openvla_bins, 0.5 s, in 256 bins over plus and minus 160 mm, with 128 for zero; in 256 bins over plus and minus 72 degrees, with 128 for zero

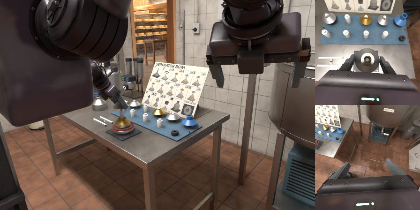R 173 -45 387, 39 48 79, 89 4 -46, 110. L -175 -4 1034, 46 65 61, 65 23 -73, 74. Base. Camera 1250, -4 -94 -34

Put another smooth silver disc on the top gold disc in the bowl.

128 128 128 128 128 128 255 130 174 145 128 128 128 161 128 128 128
